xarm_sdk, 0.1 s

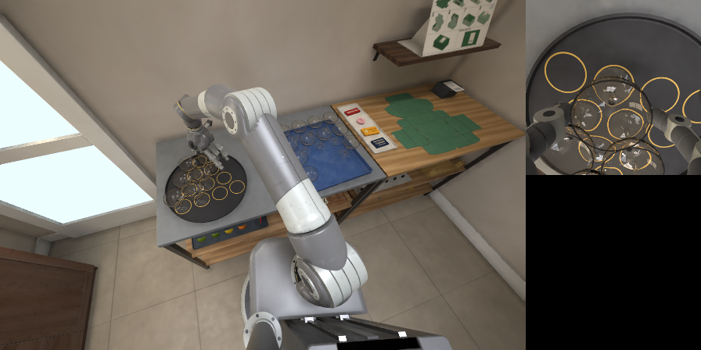R 621 401 123, 0 1 -100, -48 -88 -1, 84, tips 0 -57 176, 30 101 174, 0 50 178, -30 110 169. Camera 10 153 859, 55 -3 -84, -5 -100 0
arm.set_servo_cartesian([621.2, 400.8, 123.4, -179.6, 0.4, -28.4])
arm.set_gripper_position(467)
arm.move_thumb(0.0, -56.9, 176.0)
arm.move_index(30.3, 100.5, 173.7)
arm.move_middle(0.0, 50.0, 177.9)
arm.move_ring(-30.3, 109.8, 169.1)

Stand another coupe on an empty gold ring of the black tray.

arm.set_servo_cartesian([618.9, 402.9, 113.1, -180.0, 0.1, -28.4])
arm.set_gripper_position(385)
arm.move_thumb(0.0, -52.2, 175.3)
arm.move_index(30.3, 100.2, 173.8)
arm.move_middle(0.0, 43.0, 177.4)
arm.move_ring(-30.3, 111.4, 168.2)
